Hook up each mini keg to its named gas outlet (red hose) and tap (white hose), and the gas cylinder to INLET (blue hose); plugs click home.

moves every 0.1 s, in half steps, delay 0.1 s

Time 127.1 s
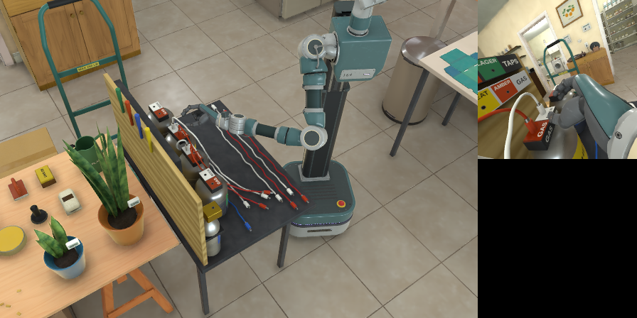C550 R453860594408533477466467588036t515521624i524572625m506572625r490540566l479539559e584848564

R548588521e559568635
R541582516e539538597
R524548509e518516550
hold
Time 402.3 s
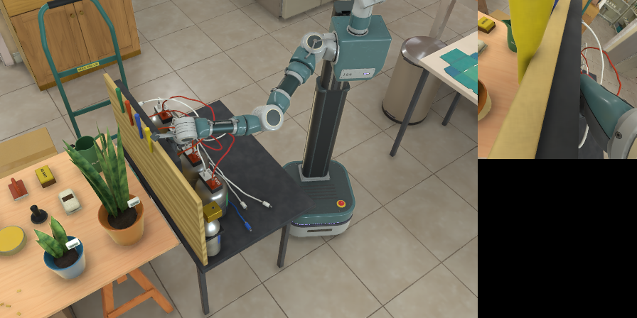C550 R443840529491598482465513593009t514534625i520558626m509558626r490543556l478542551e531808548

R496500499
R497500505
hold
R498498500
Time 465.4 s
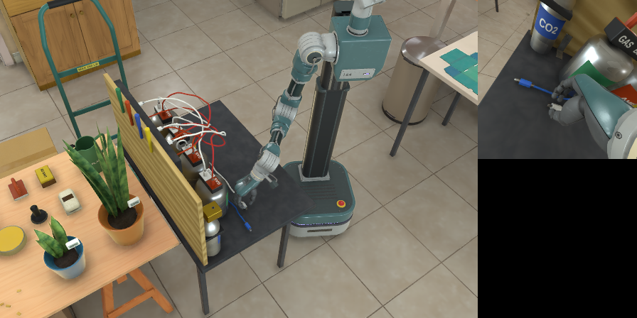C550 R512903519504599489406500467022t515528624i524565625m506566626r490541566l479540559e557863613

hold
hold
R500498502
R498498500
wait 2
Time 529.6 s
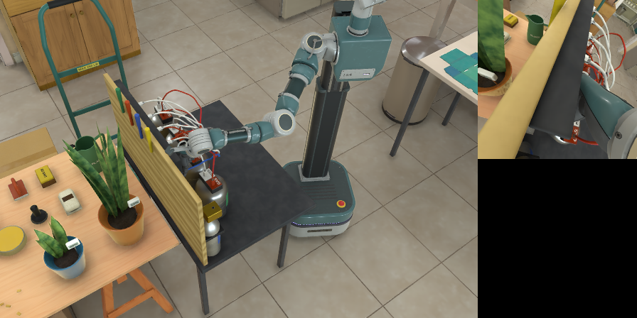C550 R453841511491596475454518587014t513531624i523559625m505560625r490543556l478542551e541808542

Ri500503500m500503499
R502498502t501497499i500504500m500504499r500499501l500499501
Rt502497499i501503500m501503500r500500503
Rt502498500i501502500r500499504l501498505
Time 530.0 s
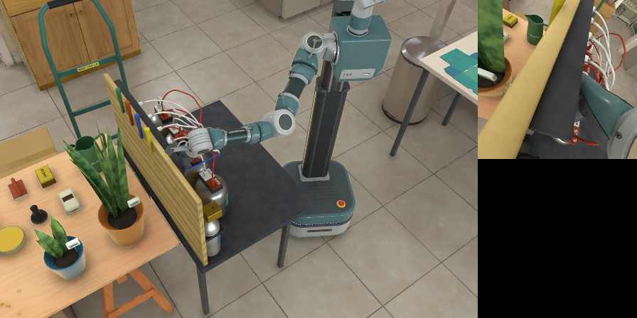C550 R453841511491596475454518587019t513529624i522563625m505563625r490543556l478541551e541808542

Rt501500501r501497505l501499504
Ri501501500r500498506
R504496501l500500502
Rm501500500r500501503
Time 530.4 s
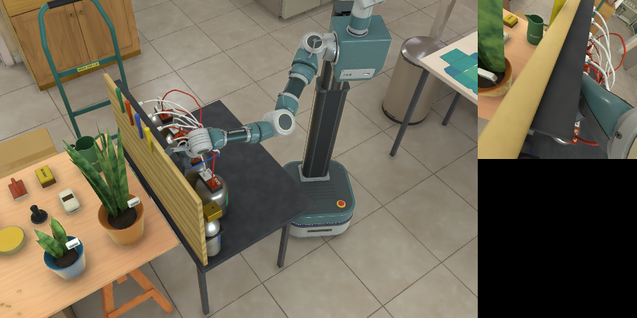C550 R453841511491596475454518587022t515528625i523565625m506565625r490540563l478540555e541807542

Rr500500502l500500502
R505492505
R514480514l501500502
R528470524
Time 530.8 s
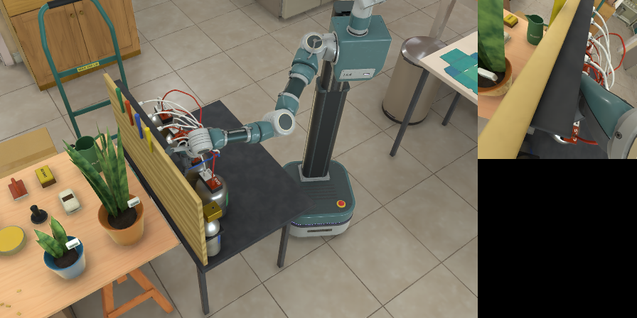C550 R453840511491596475454518587022t515528625i524565625m507565625r490540566l478540558e542808541

R550470537e547522489
R568476548l500500501e565534490
R581482556e574542495
R581488556
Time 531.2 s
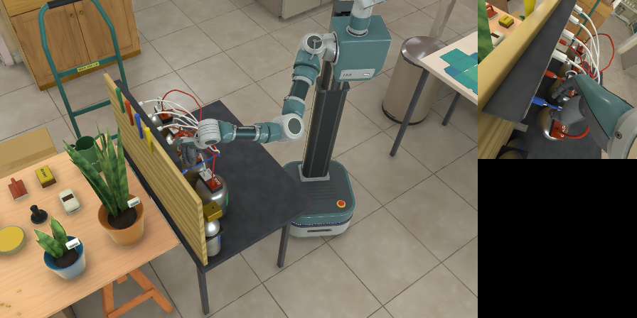C550 R464834519491596474454519587022t515528625i524565625m507565625r490540566l479539559e556814539

R552494539
R521498517
hold
hold
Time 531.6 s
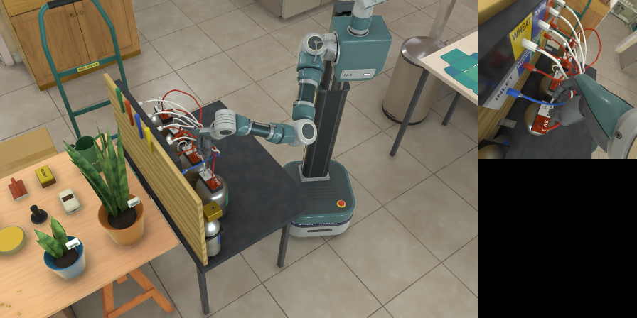C550 R473833525491596475454519587022t515528625i524565625m507565625r490540566l478539559e561818540

hold
hold
R502496502
R502496502
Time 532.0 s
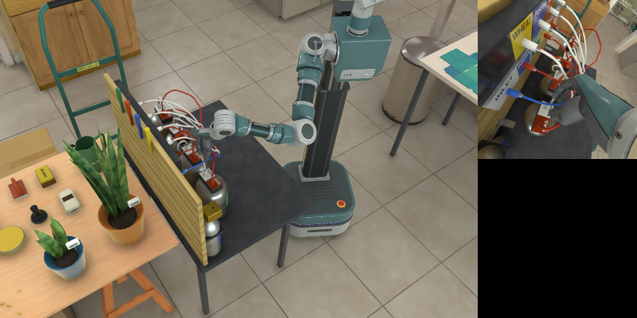C550 R473833525491596475454518587022t515528625i524565625m507565625r490540566l478539559e561818540

R502496502
hold
R502498502
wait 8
R501500504
hold
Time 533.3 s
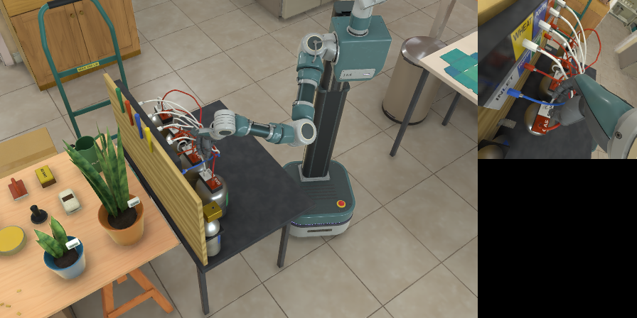C550 R473833525491596475454518587022t515528625i524565625m507565625r490540566l478539559e561818540

hold
R502498502
R505492505500498502500
R512460524505488503500
R521426547510480502500
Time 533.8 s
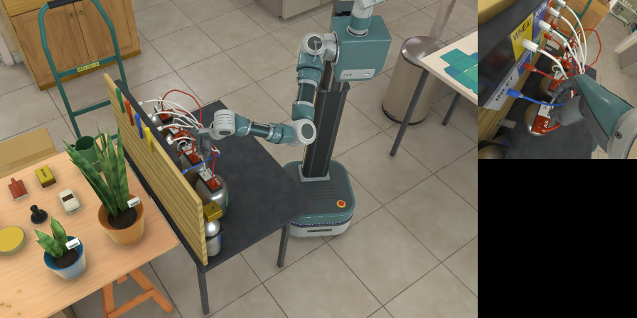C550 R473832526491596475452518586022t515528625i524565625m507565625r490540566l478539559e562818540

R527418573515478504500
R526430589517478505500
R524448602519480503500
R521460608518480501500
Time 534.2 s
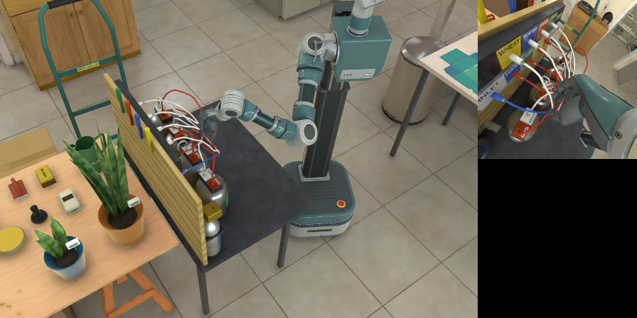C550 R478817542491598484439507579022t515528625i524565625m507565625r490540566l478539559e562820541

R519472612518480499500
R517478615518480497500
R518484617517482493500e490494500
R518490617517482491500e491482491
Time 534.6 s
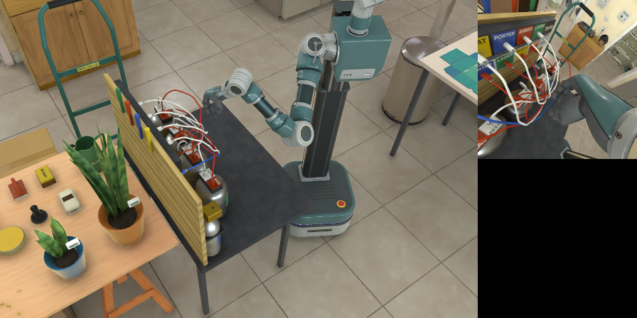C550 R481811565494600495428499570022t515528625i524565625m507565625r490540566l478539559e559822543

R517498615519482489500e490470487
R514506615520482485500e473480496
R511518614519484481500
R507528614519484481500
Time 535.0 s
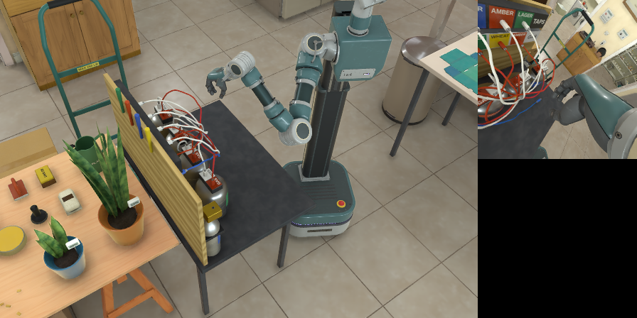C550 R485812589503600507420498559022t515528625i524565625m507565625r490540566l478539559e554818542

R507540610521484479500
R508550604521484479500
R507560598521482479500
R506568592519482481500e483546537
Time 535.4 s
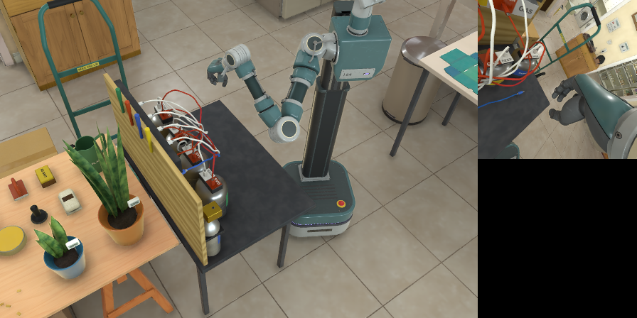C550 R486821612517596522413504550022t515528625i524565625m507565625r490540566l478539559e546823547

R502580583518480483500e496554541
R501590571516478485500
R497600557511476490500
R491604546505474495500
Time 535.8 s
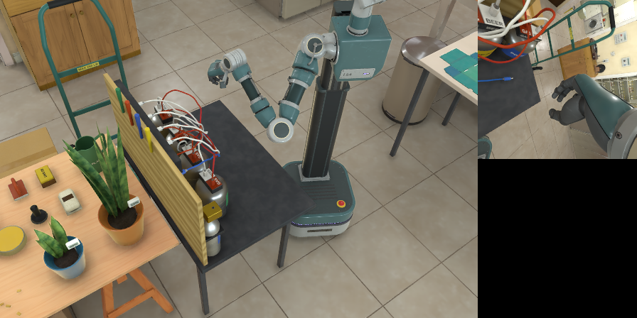C550 R487836628524591535408509539022t515528625i524565625m507565625r490540566l478539559e546831554

R485608533500470498500
R479608519496468501500e535554543
R475606508490466503500e534560553
R472600500484464504500e527552555
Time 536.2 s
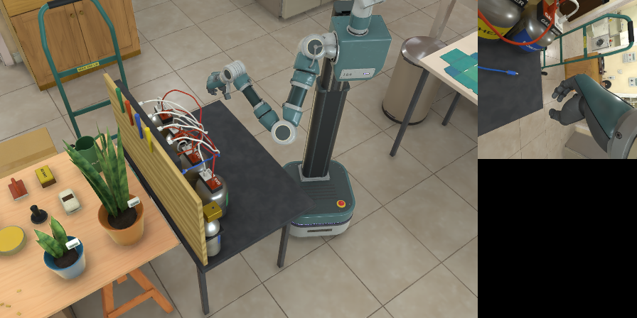C550 R483858635518590540402511519022t515528625i524565625m507565625r490540566l478539559e552841561

R469592493481464505500
R465584485477466508500
R462574477477466506500
R461568472477466506500
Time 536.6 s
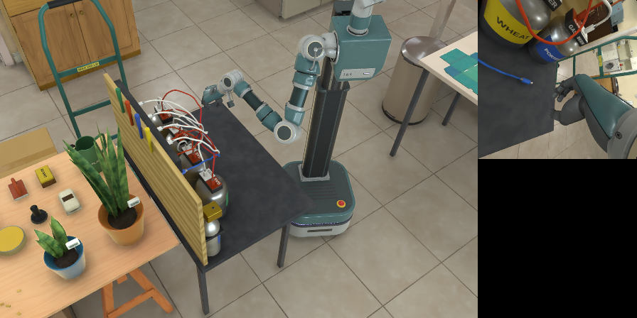C550 R475880633505595530401508490022t515528625i524565625m507565625r490540566l478539559e555852574

R461562468474468504500
R461562468474468504500e475512538
R467570471480468503500e480514541
R480578477486470502500e492516544
